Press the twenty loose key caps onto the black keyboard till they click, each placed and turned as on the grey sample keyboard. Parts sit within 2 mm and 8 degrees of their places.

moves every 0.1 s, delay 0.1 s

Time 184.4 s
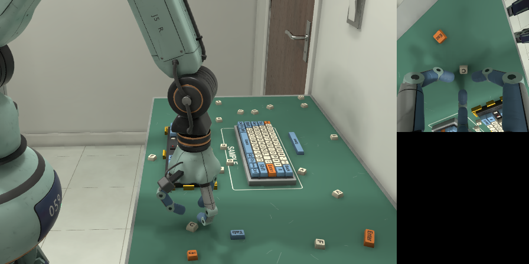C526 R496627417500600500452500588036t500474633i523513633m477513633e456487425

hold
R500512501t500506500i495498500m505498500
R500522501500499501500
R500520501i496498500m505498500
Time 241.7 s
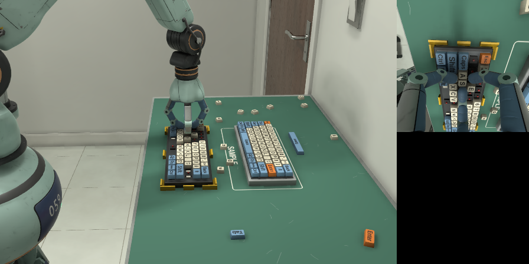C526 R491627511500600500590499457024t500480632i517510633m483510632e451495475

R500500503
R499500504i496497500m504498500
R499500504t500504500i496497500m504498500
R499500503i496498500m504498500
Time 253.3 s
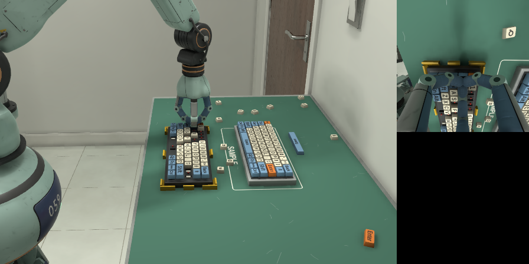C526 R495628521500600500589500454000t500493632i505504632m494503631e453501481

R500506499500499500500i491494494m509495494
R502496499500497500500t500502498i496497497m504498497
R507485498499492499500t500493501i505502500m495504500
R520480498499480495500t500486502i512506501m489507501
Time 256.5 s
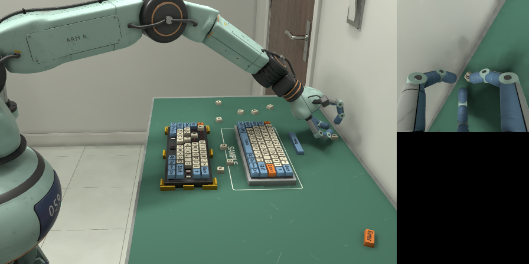C526 R591629512574567499433574500026t500479633i518511633m482510632e477544477

R510508500
R504503500
hold
hold
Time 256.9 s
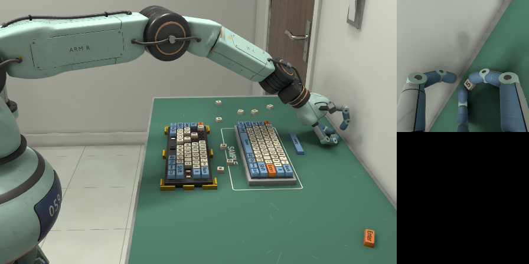C526 R595632512574567500433574500026t500479633i518510633m482510632e478553476

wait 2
Rt500502500i499500500m501500500
R501500500t500502499i498500499
Rm501499499
hold
Ri499499500m501499500
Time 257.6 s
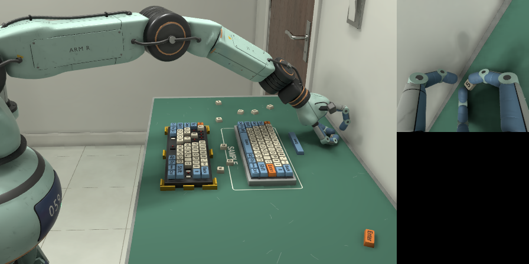C526 R595632512574567500433574500023t500481632i517510632m483509632e478553476

Rm501500500
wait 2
Rt500503501i498499501m503498501
Rt500500501i499500500m501500500
Rt500501500m501499500
Ri499499499m501499499
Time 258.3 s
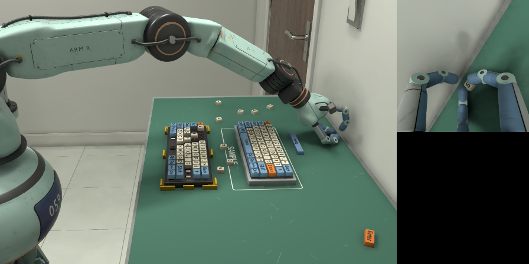C526 R595632512574567500433574500019t500482632i515509632m485509632e478553476

hold
hold
Ri499500500m501500500
hold
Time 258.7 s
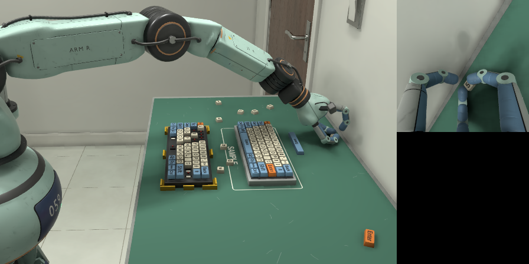C526 R595632512574567500433574500019t500482632i515508632m485508632e478553476

hold
hold
hold
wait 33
R498500499
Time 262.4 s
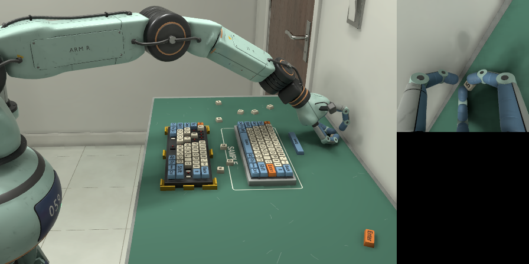C526 R595632512574567500433574500019t500482632i515508632m485508632e478553476

R495500496
R490500493
R484500490
R479500488
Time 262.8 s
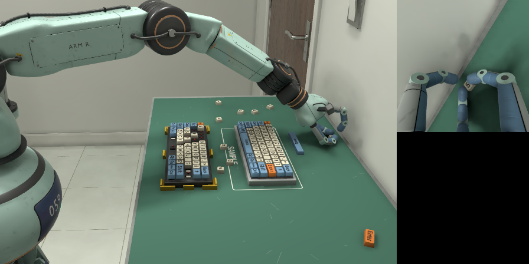C526 R593632511574567500433574500019t500482632i515508632m485508632e478548476

R477500487
R477500486500500500500
R478500487
R481500489
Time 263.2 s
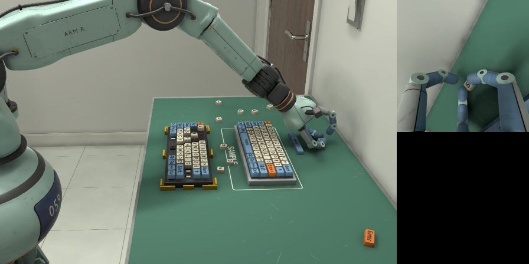C526 R583632505575567500433575500019t500482632i515508632m485508632e476535474

R487500492
R493500495
hold
hold
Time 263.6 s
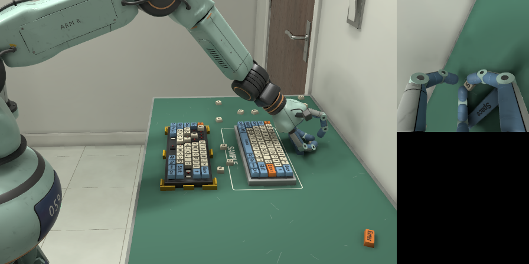C526 R577632502574567501433574500019t500482632i515508632m485508632e475529473

hold
hold
Rt500498500i502501500m498501500
Rt500496500i504503500m496503500
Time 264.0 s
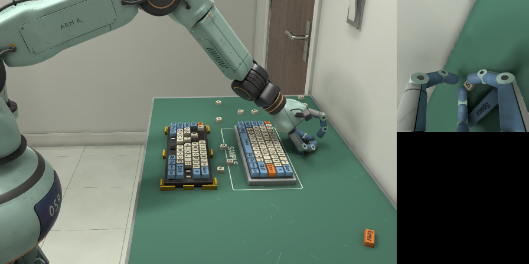C526 R577632502574567500433574500019t500482632i515508632m485508632e475529473

Rt500495500i505503500m495503500
hold
Rt500498501i503502501
R497498500
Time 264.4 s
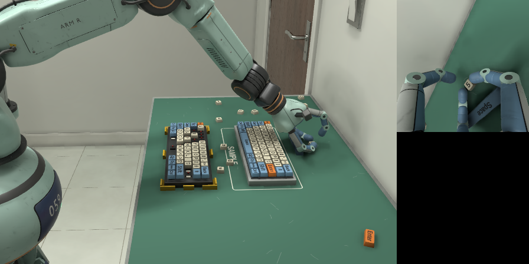C526 R577632502574567500433574500029t500477632i519511632m480511632e475529473

R493495500
R490490500
R485486500i499500500
R487488500
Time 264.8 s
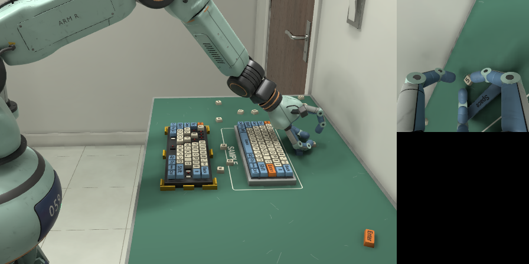C526 R573629502574567500433574500031t500477633i521512633m480511632e474526473

R494494500
hold
hold
hold
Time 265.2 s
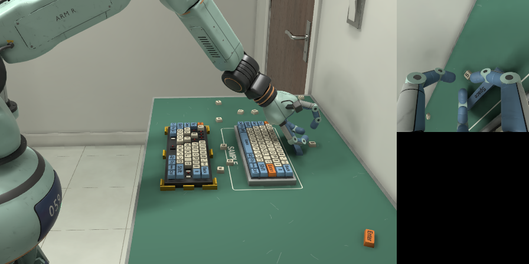C526 R571626502574567500433574500030t500477633i520512633m480511632e472521473

R500494500504504500500t500497500i503501500m498502500
R500488500509510501500
R501491500516519503500
R502497500523528505500
